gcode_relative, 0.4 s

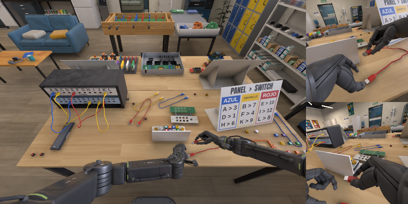R 422 -253 85, -11 74 -67, 99 14 0, 3, tips 13 28 105, 14 49 106, 6 37 53, -8 36 47, -18 35 43. L 370 -187 48, 4 -53 -85, -100 -7 -1, 17, tips 12 -18 104, 13 -60 105, 5 -37 62, -8 -34 55, -18 -33 50. Base. Head 0 48. Camera 133 -2 741, 67 0 -75, 0 -100 0

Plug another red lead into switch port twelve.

T1 G91 G1 X0.0 Y0.0 Z0.0 A0.0 B0.0 C0.0 S0.0
T2 G91 G1 X0.1 Y-22.7 Z-29.0 A0.1 B0.3 C3.3 S17.2
